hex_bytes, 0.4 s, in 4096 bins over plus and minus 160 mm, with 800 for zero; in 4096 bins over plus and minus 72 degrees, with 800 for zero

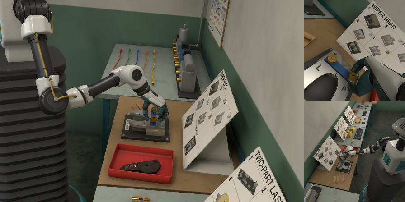R 67 684 1293, -1 100 -1, 99 1 13, 37, tips 15 20 124, 24 72 125, 6 73 125, -10 41 62, -22 40 58. Base. Camera 764, 4 42 90, 100 -9 0

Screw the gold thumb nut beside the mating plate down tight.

8037F67FC8077FE3969D380080080080080080080080080080180182280D7F8813800800800
